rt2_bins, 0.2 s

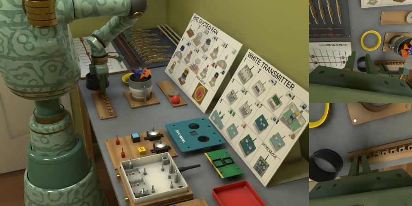R 232 6 41, -1 -1 -100, 0 -100 1, 10. L 392 151 195, 0 -1 -100, -24 -97 1, 28. Base. Camera 1 -1579 859, 24 84 -49, 95 -29 -3

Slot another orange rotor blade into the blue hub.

0 128 128 126 128 128 128 231 128 128 128 128 128 128 189 128 128 128
